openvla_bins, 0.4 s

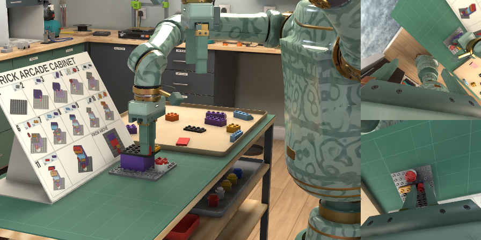R -79 67 1454, -1 97 24, -38 22 -90, 21. L 31 -117 1220, -1 97 25, -15 -25 96, 110. Base. Camera 499, 1 -97 -25

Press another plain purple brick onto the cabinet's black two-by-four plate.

131 100 134 128 135 130 49 128 128 128 128 128 128 255 128 128 128
